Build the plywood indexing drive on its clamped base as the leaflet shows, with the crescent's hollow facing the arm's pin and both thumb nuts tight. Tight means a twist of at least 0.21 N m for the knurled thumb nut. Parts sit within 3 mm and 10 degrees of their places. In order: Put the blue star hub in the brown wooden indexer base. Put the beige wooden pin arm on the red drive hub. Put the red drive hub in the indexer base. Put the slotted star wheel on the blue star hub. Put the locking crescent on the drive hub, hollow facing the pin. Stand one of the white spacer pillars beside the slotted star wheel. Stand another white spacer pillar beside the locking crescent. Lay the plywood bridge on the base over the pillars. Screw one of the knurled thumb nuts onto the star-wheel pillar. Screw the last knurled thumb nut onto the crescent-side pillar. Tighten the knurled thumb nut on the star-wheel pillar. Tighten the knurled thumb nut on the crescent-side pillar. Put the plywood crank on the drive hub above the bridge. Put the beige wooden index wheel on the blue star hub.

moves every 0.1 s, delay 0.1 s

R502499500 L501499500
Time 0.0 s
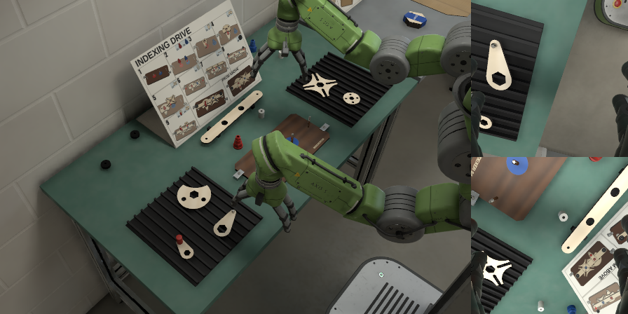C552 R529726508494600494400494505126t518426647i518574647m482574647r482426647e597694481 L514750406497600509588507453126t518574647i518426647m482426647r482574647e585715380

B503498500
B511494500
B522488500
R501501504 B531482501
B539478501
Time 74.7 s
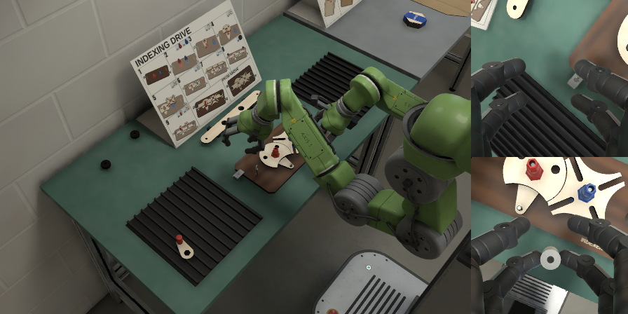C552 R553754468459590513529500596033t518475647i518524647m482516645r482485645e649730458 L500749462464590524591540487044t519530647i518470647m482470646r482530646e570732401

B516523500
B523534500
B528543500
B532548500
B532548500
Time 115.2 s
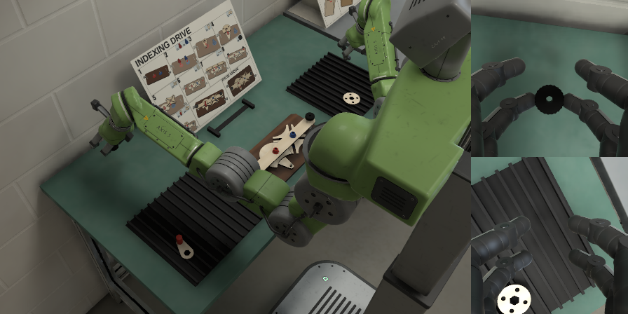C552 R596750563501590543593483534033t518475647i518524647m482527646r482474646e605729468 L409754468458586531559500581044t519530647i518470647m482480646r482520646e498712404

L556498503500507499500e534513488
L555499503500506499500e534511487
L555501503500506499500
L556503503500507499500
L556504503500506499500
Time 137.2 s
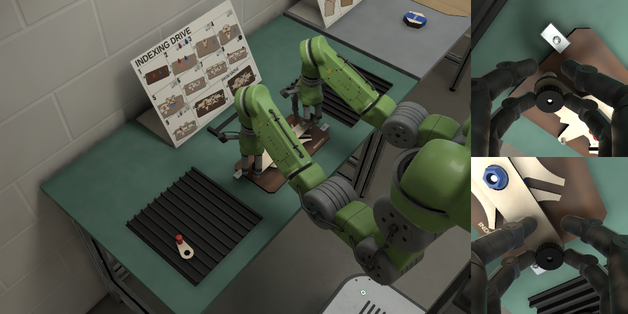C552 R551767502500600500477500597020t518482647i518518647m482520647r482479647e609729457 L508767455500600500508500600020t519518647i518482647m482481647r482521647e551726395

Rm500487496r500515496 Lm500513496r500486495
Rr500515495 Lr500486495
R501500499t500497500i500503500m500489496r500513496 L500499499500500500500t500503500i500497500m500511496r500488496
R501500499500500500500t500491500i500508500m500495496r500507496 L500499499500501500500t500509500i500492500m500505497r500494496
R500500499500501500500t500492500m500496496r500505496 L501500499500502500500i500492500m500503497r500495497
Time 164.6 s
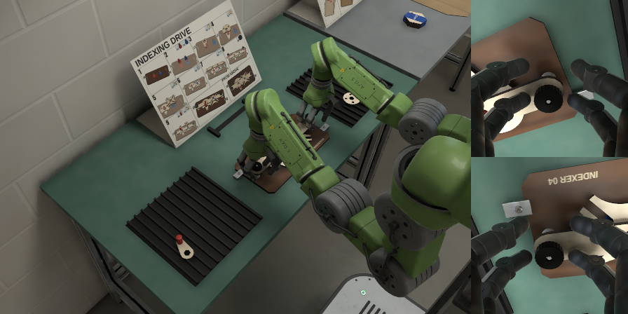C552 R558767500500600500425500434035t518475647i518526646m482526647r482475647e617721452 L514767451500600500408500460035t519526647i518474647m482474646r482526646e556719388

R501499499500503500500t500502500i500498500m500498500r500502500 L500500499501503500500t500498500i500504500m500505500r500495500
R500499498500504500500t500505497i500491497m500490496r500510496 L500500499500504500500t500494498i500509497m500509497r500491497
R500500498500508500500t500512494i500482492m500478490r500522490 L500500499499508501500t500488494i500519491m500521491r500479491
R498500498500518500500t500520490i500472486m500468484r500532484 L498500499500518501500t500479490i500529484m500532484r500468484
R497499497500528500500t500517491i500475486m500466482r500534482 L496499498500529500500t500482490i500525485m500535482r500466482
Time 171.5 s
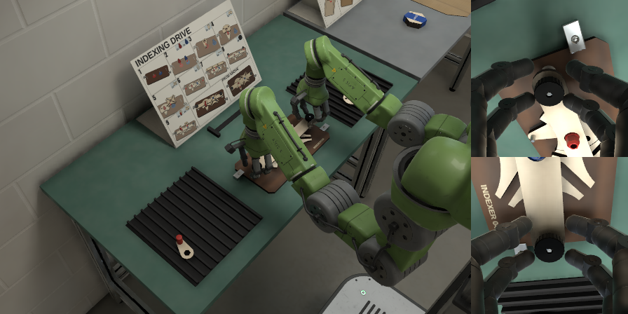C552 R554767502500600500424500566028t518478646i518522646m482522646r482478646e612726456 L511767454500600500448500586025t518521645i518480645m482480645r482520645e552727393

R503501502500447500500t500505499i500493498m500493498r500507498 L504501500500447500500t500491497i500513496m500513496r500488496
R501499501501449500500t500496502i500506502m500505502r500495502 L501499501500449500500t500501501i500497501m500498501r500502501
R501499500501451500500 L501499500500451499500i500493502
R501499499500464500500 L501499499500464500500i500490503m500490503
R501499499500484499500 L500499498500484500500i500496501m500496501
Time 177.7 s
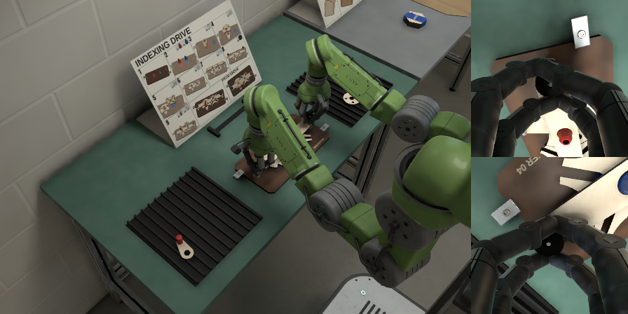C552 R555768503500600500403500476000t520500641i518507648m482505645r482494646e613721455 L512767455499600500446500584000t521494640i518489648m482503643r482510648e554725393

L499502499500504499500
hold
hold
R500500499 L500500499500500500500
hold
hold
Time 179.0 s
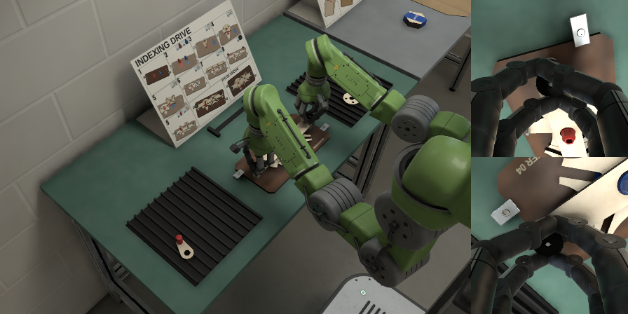C552 R555768503500600500403500476000t520500641i518507648m482505645r482494646e613721455 L513767455500600500448500586000t521495640i518489648m482503642r482511648e554725393

Rt498510492m500472480 Lm500522481
Rt498510492i500467475r500532477 Lt498492492i500539474m500521481r500463474
Rt498509492i500467476m500473480 Lt498492493i500538475m500521482r500464475
Rt499506494i500472480m500477483r500527480 Lt499496495i500533479m500516486r500469479
Rt499492500i500493493m500495494r500509492 Lt499510501i500512492m500498497r500490492
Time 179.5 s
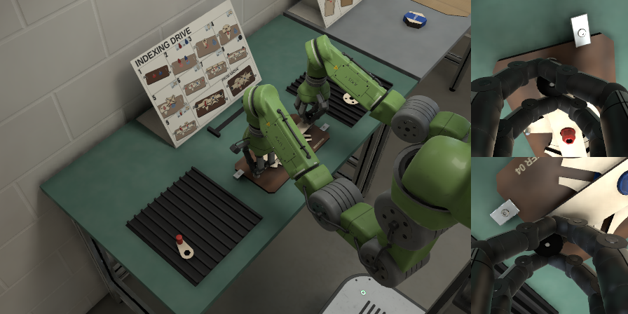C552 R555768503500600500403500476000t520499639i518506646m482504644r482493646e613722455 L513767455500600500448501585000t520497639i518491648m482502641r482510647e554725393

Rt500475505i500518502m500518502r500486500 L500500500t499527505i500487500m500474504r500514500
Rt500469506i500528504m500526503r500478502 Lt500530507i500477502m500466506r500524503
Rt500468507i500530505m500526504r500478503 Lt499532508i500477502m500466507r500524503
Rt499485503i500516502m500513502r500486502 Lt499514503i500487501m500483503r500514502
Rt499499501i500507499m500503500r500497500 Lt499502501i500497499m500497501r500503500
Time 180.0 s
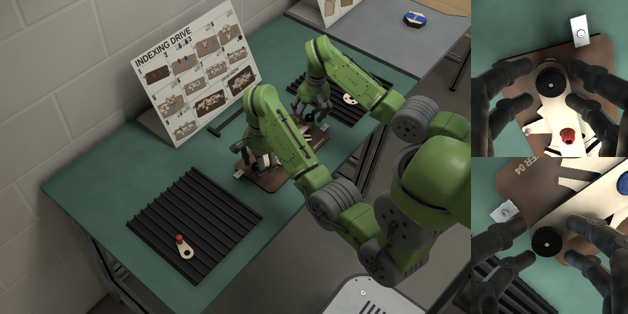C552 R555768503500600500403500476040t520470644i518526648m482526646r482474646e613722455 L512767455500600500448500585038t520528645i518474648m482472645r482528648e554725393

Rt499504501i500501499r500502500 Lt499496500i500501499m500503500r500498499
Rt499505501i500499498m500498500 Li500502499m500504500r500497499
R500499499i500497498r500502500 Lt500498500m500503500r500497499
Rt500502501i500497499 Lt500499501i500501500m500502500
Rt500502500i500498500m500499500 Lt500499501i500501500m500502500r500498500
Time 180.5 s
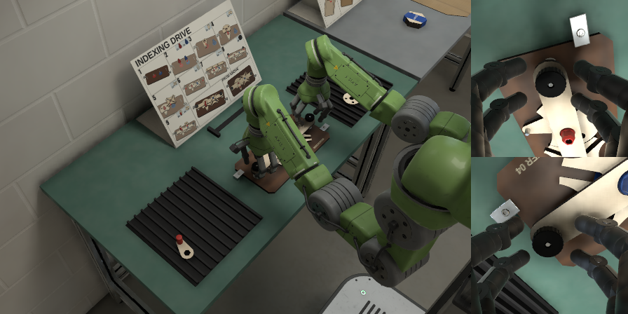C552 R555768503500600500403500476043t518471646i518529646m482528646r482472647e613722455 L512767455500600499448500586041t519528645i518471647m482471646r482530647e554725393

Rm500499500r500501500
Rt500501500i500499501 Lt500499500
Lr500499500
Ri500499500 Li500501499m500501500r500499500
Rt500501501i500498500m500499500r500501500 Lr500498500
Lr500499500
Lt500499500
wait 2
R502499497 L498501498501492500500
R503498494 L495503496501480500500
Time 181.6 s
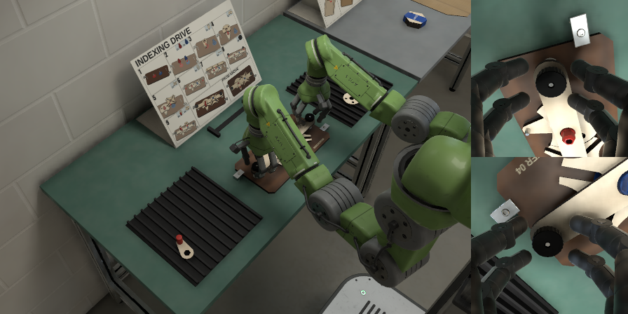C552 R555768503500600500403500476037t519473647i518526647m482527646r482473647e613722455 L512767455500600500447500585037t519526646i518473646m482473646r482527647e554725393

R504498492 L495502493501467500500
R504498491 L496500491501459500500
R503499491 L499500491500461500500
R502499493 L501500492500468500500
R501499496 L501500496500481500500
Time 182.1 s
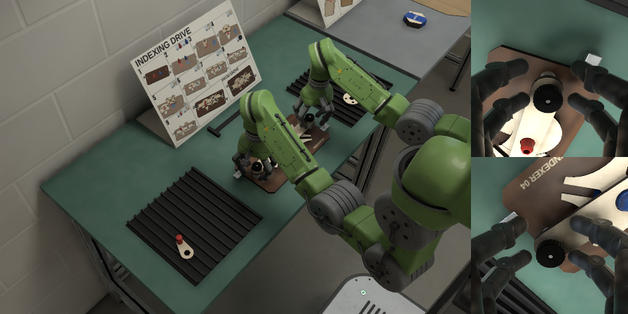C552 R557767499500600500403500476037t519473647i518526647m482527646r482473647e616722453 L510768451500600501407500537037t519526646i518473646m482473646r482527647e554723390

hold
hold
L501500499
Rt500503500i500496500m500498500r500503500 Lt500498501i500502501m500502501r500497500
R501500499501501500500t500506500i500494500m500495500r500506500 L502498498500501500500t500496501i500504501m500499501r500495500
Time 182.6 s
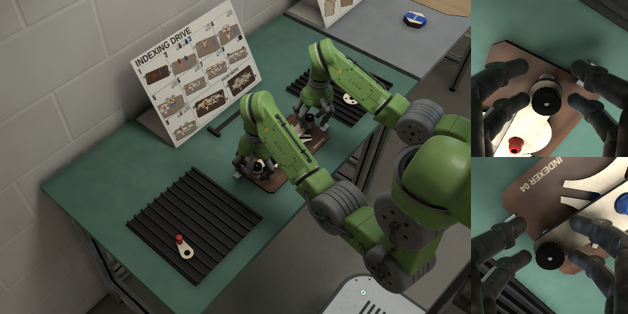C552 R557767499500600500403500476037t519473647i518526647m482526646r482474647e616722452 L510768451500600500403500526037t519526646i518473646m482473646r482527647e554723389

R501500499501502500500i500494500 L502497499500502500500t500495500i500505500r500495500
R501500499500503500500t500506500i500494500m500495500r500506500 L501498499500503500500t500494500i500506500r500495500
Rt500506500i500494500m500495500r500506500 Lt500494500i500506500r500495500
R500500499500501500500t500506500i500494500m500501500r500501500 L500499499500501500500t500495500i500506500r500495500
Rt500506500i500494500m500501500 Lt500494500i500506500r500500499
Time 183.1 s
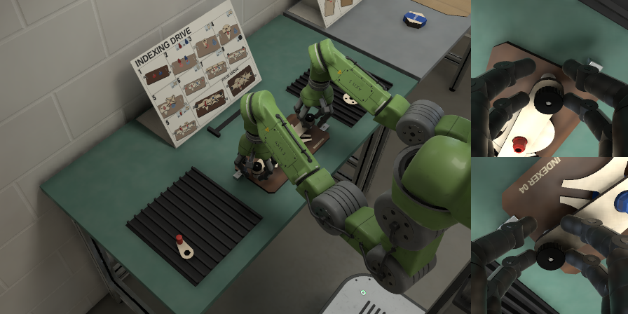C552 R557768499500600500402500479018t519483647i518517647m482522647r482480647e616723452 L510768450500600500404500529022t519518647i518481647m482472647r482521647e554723389

R501499499t500506500i500494500 Lt500494500i500506500
Rt500506500i500494500 Lt500494500i500506500
Rt500506500i500494500 Lt500494500i500506500
Rt500506500i500494500m500499500 Lt500494500i500506500r500500501
Rt500502499i500496498m500496499r500505498 Lt500494500i500506500r500501501
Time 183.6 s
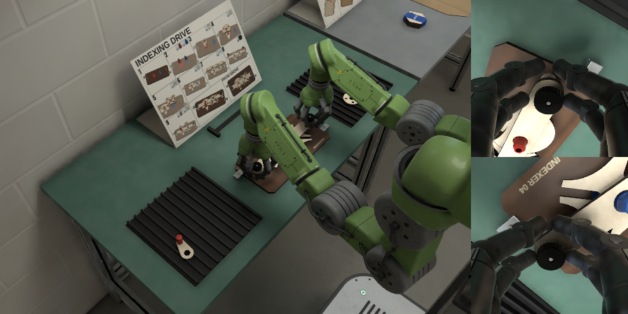C552 R557768499500600500402500480000t519492647i518509647m482523647r482479647e616723452 L510768450500600500404500530004t519509647i518489647m482472647r482522646e554723389

Rt500508495i500486493m500484495r500517494 Lt500498499i500504499m500501499r500500501
Rt500517490i500475484m500472488r500529487 Lt500493497i500511495m500513497r500489497
Rt500519489i500473483m500469486r500531485 Lt500498499i500504499m500503499r500497499
Rt500511494i500482490m500479492r500521491 Lt500498500m500504501r500499500
Rt500503498i500493497m500490497r500511497 Lt500497499i500505498m500502500r500495499
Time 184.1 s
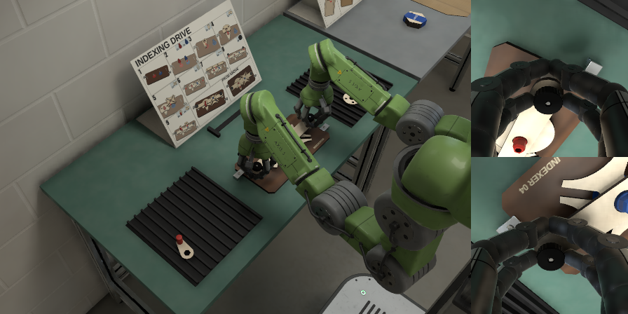C552 R557768499500600500402500480000t519493646i518505645m482521646r482481647e616723452 L510768450500600500404500530000t519506647i518493647m482478646r482520647e554723389

Rt500498500i500500499m500497499r500505499 Lt500496498i500506497m500504499r500493498
Rm500496499 Lt500495498i500507497m500504499
Ri500500499 Lm500504499r500493498
hold
Rt500509495i500487493m500482493r500519492 Lt500496498
Rt500518490i500474485m500469486r500531485 Lt500497498i500506497
Rt500518489i500474484m500468485r500532483
Rt500511494i500484491m500478491r500523490
Rt500504498i500494497m500488496r500513495 Li500505498
Rt500498501i500503501m500497499r500505499
Rt500498500
Rt500498500m500496499
Rt500501499i500497499m500492498r500509497 Lt500497498
Rt500512494i500483491m500478492r500523490
Rt500521489i500472482m500466484r500535482 Li500504498
Rt500519489 Lt500497499
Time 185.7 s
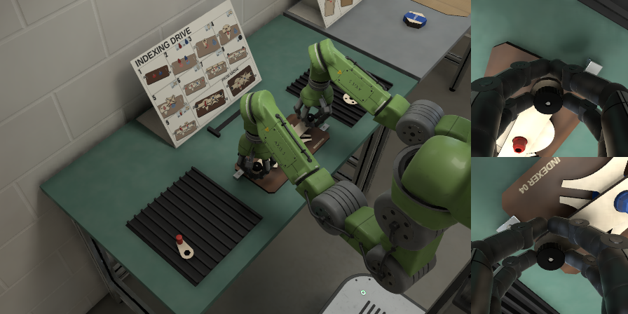C552 R557768499500600500402500480000t519493644i518505644m482521646r482481646e616723452 L510768450500600500404500530000t519506646i518493647m482478646r482520647e554723389

Rt500511494i500483491m500476490r500525489
Rt500504498i500493497m500486496r500515495
Rt500497501i500503502m500496499r500505499
Rt500497501i500504502m500496499
Ri500503501m500496499
Rt500503499i500496498m500491497r500510497
Rt500513494i500482490m500477491r500524490 Lt500498498
Rt500521488i500471481m500465483r500536481
Rt500518489i500474483m500467484r500534482 Lt500498499
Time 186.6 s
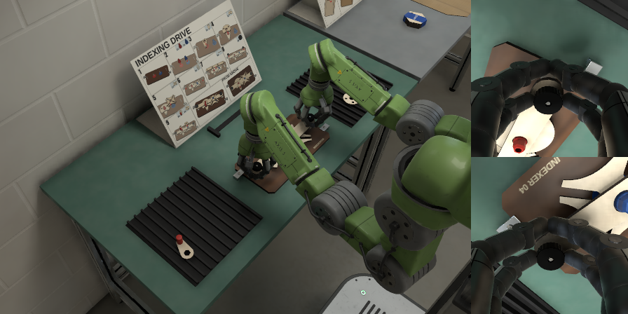C552 R557768499500600500402500480000t519494644i518504643m482521646r482481646e616723452 L510768450500600500404500530000t519506646i518493646m482478646r482520647e554723389

Rt500511494i500483491m500476490r500525489
Rt500504498i500493497m500486495r500515494
Rt500496501i500503502m500496499r500505499
Ri500504502m500496499
Ri500503501m500496499
Rt500503499i500497498m500491497r500510496
Rt500513494i500482490m500477491r500524490
Rt500522488i500471481m500465483r500536481
Rt500518489i500474483m500467483r500534482
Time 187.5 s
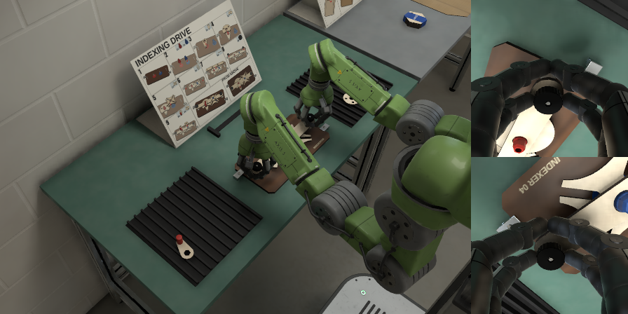C552 R557768499500600500402500480000t519493644i518505644m482521646r482481646e616723452 L510768450500600500404500530000t519506646i518493646m482478646r482520647e554723389

Rt500511494i500484491m500476490r500525489
Rt500503498i500493497m500486495r500515494
Rt500496501i500503501m500496499r500505498
Ri500504502m500497499r500505499
Rm500496499
Rt500506498i500493497m500487496r500515495
Rt500516493i500478488m500473489r500528488 L501500499500501500500
Rt500521488i500470480m500464482r500537480 L501500499500504500500
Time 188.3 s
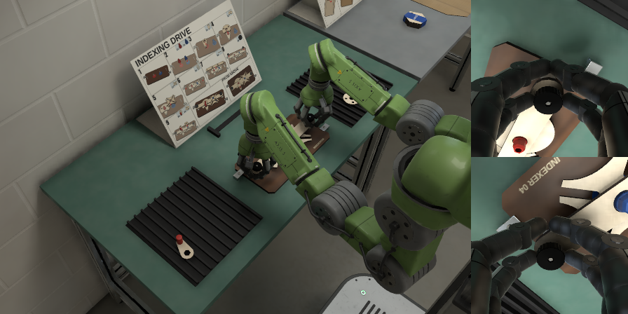C552 R557767499500600500402500480000t519492644i518507645m482521646r482480647e616723452 L510768450500600500404500530000t519506646i518493646m482478646r482520647e554723389

Rt500514492i500480487m500472487r500529486 L500499500500507500500
Rt500506496i500489494m500482493r500519492 L500499500500509500500
Rt500499500i500499500m500492498r500509497 L500499500500510500500
Rt500496501i500504501m500497499r500505498 L500500500501510500500
Ri500504501 L500500500501509500500
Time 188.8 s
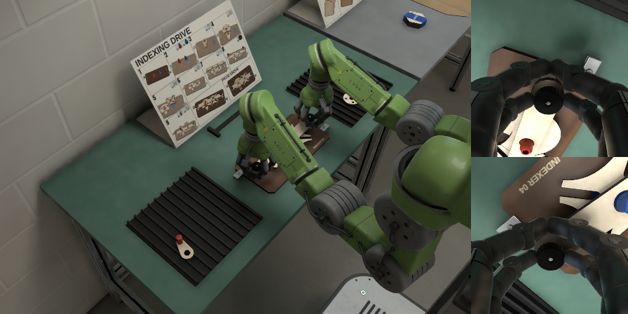C552 R557768499500600500402500479000t519493643i518505644m482521646r482481647e616723452 L510768451500600500409500541000t519506646i518493646m482478646r482520647e554723389

Rt500498501m500496499r500506498 L501499500500507500500
Rt500508496i500488494m500483494r500519493 L501499500500504500500
Rt500518491i500475485m500470486r500532485 L501499500500503500500
Rt500521488i500471481m500464482r500537480 L501499499500503501500
Rt500514493i500481489m500472488r500529486 L501499499500504501500
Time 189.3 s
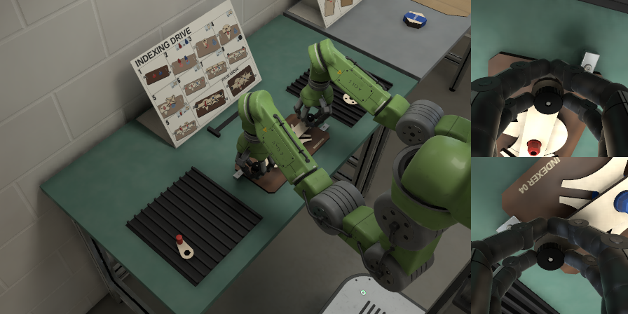C552 R557768499500600500402500480000t519493643i518504643m482521646r482481646e616723452 L509768451500600501414500551000t519506646i518493646m482478646r482520647e554724390

Rt500506497i500490495m500482493r500519492 L501499500500504500500
Rt500499500i500500501m500492498r500509497 L500499500500506500500
Rt500496502i500504503m500497500r500505499 L500499500500508500500
Ri500504502m500496499 L500499500500509500500
Rt500498501 L500499500500509500500i500503499
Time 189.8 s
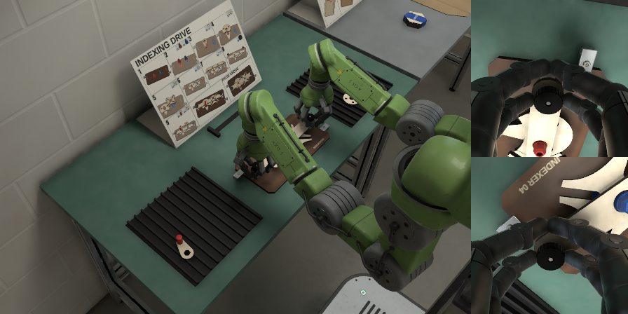C552 R557767499500600500402500479000t519492644i518506644m482521646r482480647e616723452 L509768451500600501420500560000t519506646i518493646m482478646r482520647e553724390

Rt500509496i500488494m500483494r500519493 L500500500500509500500
Rt500519490i500474484m500470486r500532485 L500500500500509500500
Rt500521487i500471480m500464481r500537479 L500499500500510500500i500503498
Rt500513492i500481488m500472487r500529486 L500499500500509500500
Rt500506497i500490495m500482494r500519493 L501499500500507500500
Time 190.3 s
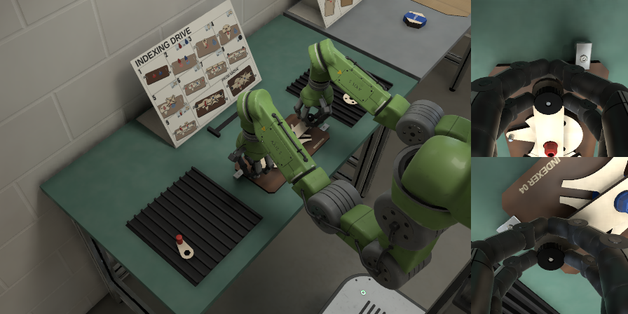C552 R557768499500600500402500480000t519494643i518504643m482520646r482482646e616723452 L508768452500600500431500573000t519506646i518493646m482478646r482520647e553725391

Rt500499500i500500501m500492498r500509497 L501499499500504500500
Rt500496501i500505502m500497499r500505498 L501500499500503500500
Rm500496499r500505498 L501500500501503500500
Rt500498501i500503501 L501499500501504500500
Rt500508497i500488494m500483494r500519493 L501499499500504500500
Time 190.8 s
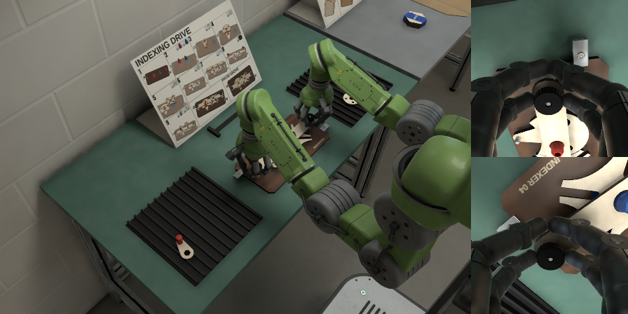C552 R557767499500600500402500480001t519490644i518508645m482522646r482480647e616723452 L508768452500600501438499578000t519506646i518493646m482478646r482520647e552725391

Rt500518491i500474485m500470486r500532485 L501499500500506500500
Rt500521488i500471481m500464482r500537480 L501499500500508500500
Rt500514493i500481489m500473488r500529487 L501499500500507500500i500504499
Rt500506497i500490495m500482494r500519493 L501500500500504500500
Rt500499500i500500501m500492498r500509497 L502500500500503500500
